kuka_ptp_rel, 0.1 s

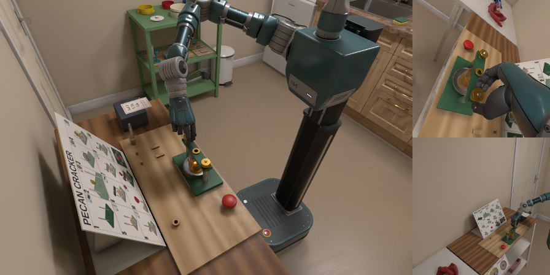R joints 111 46 -123 105 -54 39 135, 500 -64 139, 2 0 -100, 14 99 0, 28, tips 14 25 125, 24 68 125, 6 68 125, -10 43 56, -22 42 51. Torso joints 720. Base. Camera 728 528 746, -32 -64 -70, -90 44 2

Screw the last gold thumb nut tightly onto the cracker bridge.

PTP_REL {A1 -2.73, A2 -2.51, A3 3.37, A4 -4.87, A5 2.71, A6 8.75, A7 -11.32}
GRIP(33.9)
